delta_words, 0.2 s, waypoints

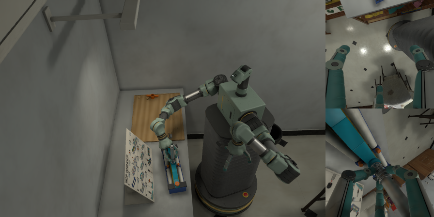R -24 1478 1008, 35 82 -46, 50 -58 -64, 30, tips 0 -19 145, 21 13 147, -22 13 147. L 313 1221 811, 0 100 0, -30 0 95, 142, tips 0 82 147, 71 -41 147, -71 -41 147. Base. Camera 1624, -4 71 71, 100 6 0

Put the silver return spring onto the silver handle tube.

R down 5 cw 1 close 16t500500500i492494497m509495497 L right 0 tipaway 0 B500500500
